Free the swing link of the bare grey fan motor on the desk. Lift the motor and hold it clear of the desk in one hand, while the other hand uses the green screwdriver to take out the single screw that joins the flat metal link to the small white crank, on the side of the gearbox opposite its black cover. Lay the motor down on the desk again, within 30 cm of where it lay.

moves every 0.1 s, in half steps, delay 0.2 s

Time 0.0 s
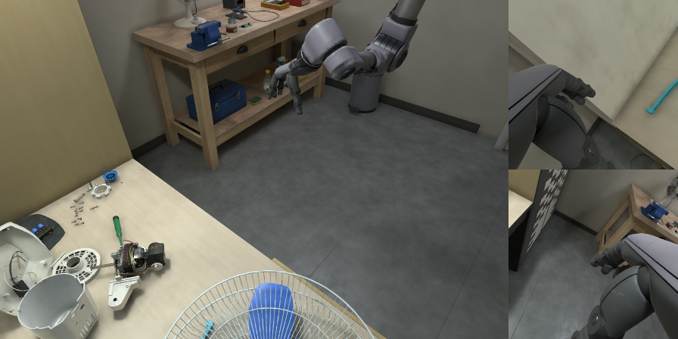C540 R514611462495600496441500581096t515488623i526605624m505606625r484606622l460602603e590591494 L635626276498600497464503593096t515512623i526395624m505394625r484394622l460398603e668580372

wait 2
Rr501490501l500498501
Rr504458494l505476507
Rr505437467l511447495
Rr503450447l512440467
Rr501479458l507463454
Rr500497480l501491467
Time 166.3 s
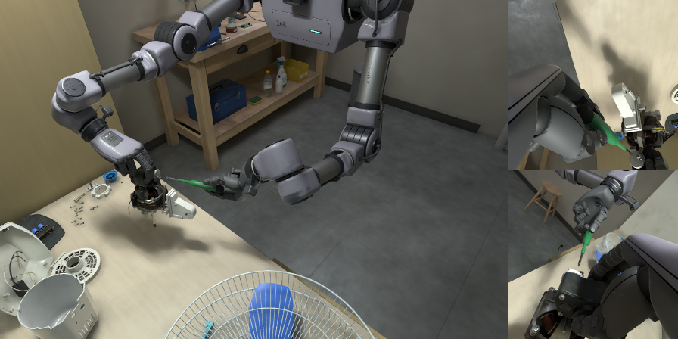C540 R421631411517598491590480461037t516516624i522566626m505569626r488543555l472540551e442571478 L464634403405511528487401498000t515465624i521441626m505457620r488457556l472459550e566631440

Ri500486496m499485494 L498500500406500528500
Rt502533491i500486496m499484494 L498502500408500528500
Ri500486496m499484494 L498502500412500525500
Ri500486496m499484494 L498502498433500520500
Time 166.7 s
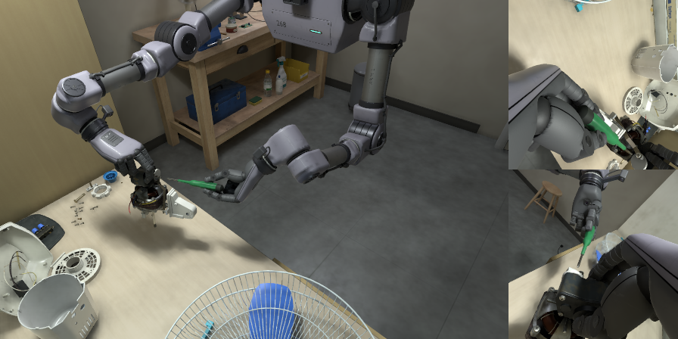C540 R421631411518598491590480461037t515516624i522566626m505569625r488543555l472540551e442571478 L464634403403510522507424565000t515465624i521441626m505457620r488457556l472459550e575636458

Ri500486495m499484493 L498502498453500514500
Ri500486495m499484493 L498502498463500513500
Ri500486495m499484493 L498500498465500513500t504478492i498524490m500499501
Rt503533491i500486496m499484494 L498502498467498511500t505475489i498526488m500500499
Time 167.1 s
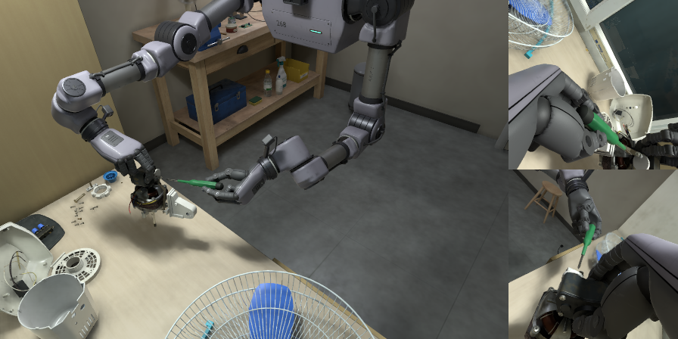C540 R421631411517598491590480461037t515516624i522566626m505569625r488543555l472540551e442571478 L464634403402507519515464592000t515465624i521441626m505457620r488457556l472459550e575637469

Ri500486496m499484494 L498502498478498506500
Ri500486496m499484494
Ri500486496m499484493 Lt504478491i498524489m500499501
Ri500486496m499484493 Lt504484495i498521491m500497503
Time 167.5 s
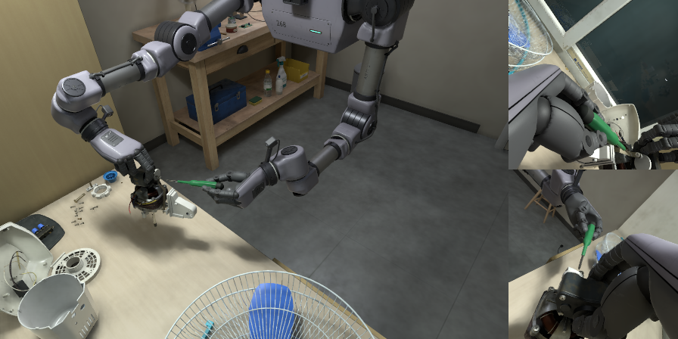C540 R421631411517598491590480461037t516516624i522566626m505569626r488543555l472540551e442571478 L464634403402504517517483597001t515465624i521441627m505457619r488457556l472459550e572637474

Ri500486495m499484493
Ri500486496m499484494
Ri500486496m499484494 Lt504483494m500498501
Ri500486496m499484494
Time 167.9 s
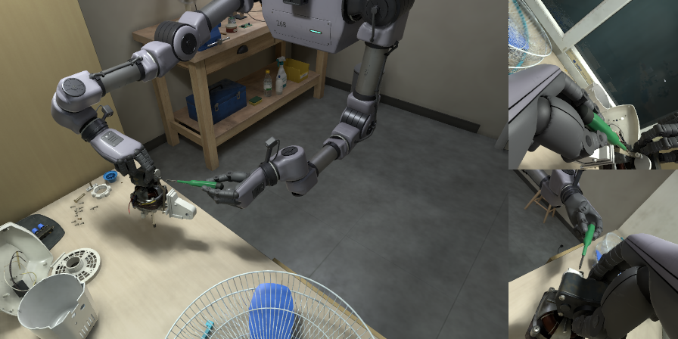C540 R421631411517598491590480461037t516516624i522566626m505569625r488543555l472540551e442571478 L464634403402504517516483597002t515465624i521441626m505456621r488457556l472459550e572637474

Ri500486495m499484493
Ri500486495m499484493
Ri500486495m499484493 L500500498
Ri500486496m499484494
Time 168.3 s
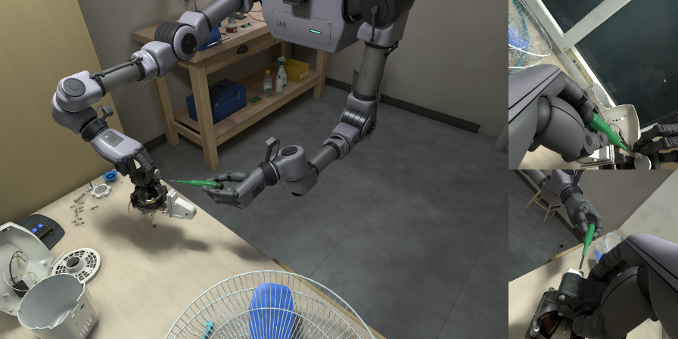C540 R421631411517598491590480461037t516516624i522566626m505569625r488543555l472540551e442571478 L464634403402504517516483597002t515465624i521441626m505456621r488457556l472459550e572637474

Ri500486496m499484494
Ri500486496m499484494
Ri500486496m499484493
Ri500486496m499484493
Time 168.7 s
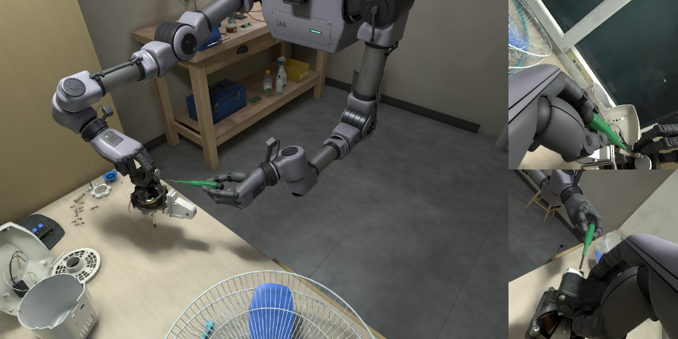C540 R421631411517598491590480461037t516516624i522566626m505569626r488543555l472540551e442571478 L464634403402504517516483597002t515465624i521441626m505456621r488457556l472459550e572637474

Ri500486495m499484493
Ri500486495m499484493
Ri500486496m499484494
Ri500486496m499484494
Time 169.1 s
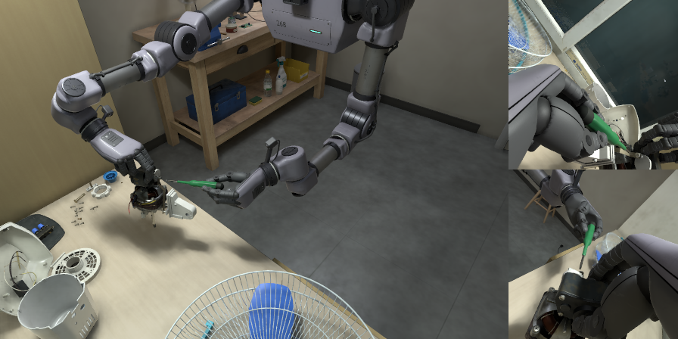C540 R421631411517598491590480461037t516516624i522566626m505569625r488543555l472540551e442571478 L464634403402504517516483597002t515465624i521441626m505456621r488457556l472459550e572637474

Ri500486496m499484494
Ri500486495m499484493
Ri500486495m499484493
Ri500486496m499484493
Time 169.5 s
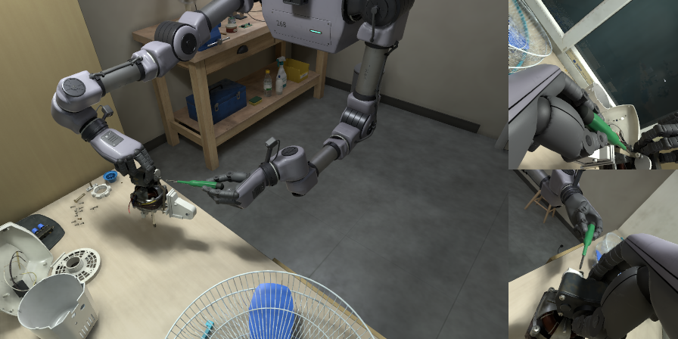C540 R421631411517598491590480461037t516516624i522566626m505569626r488543555l472540551e442571478 L464634403402504517516483597002t515465624i521441626m505456621r488457556l472459550e572637474

Ri500486496m499484494
Ri500486496m499484494
Ri500486496m499484494
Ri500486496m499484493
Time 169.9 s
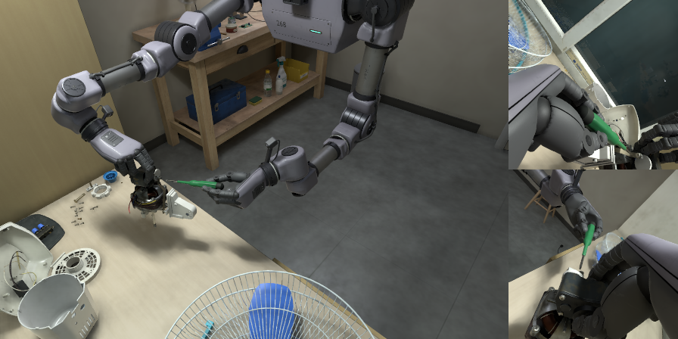C540 R421631411517598491590480461037t516516624i522566626m505569625r488543555l472540551e442571478 L464634403402504517516483597002t515465624i521441626m505456621r488457556l472459550e572637474

Ri500486496m499484493
Ri500486495m499484493
Ri500486495m499484493
Ri500486496m499484494
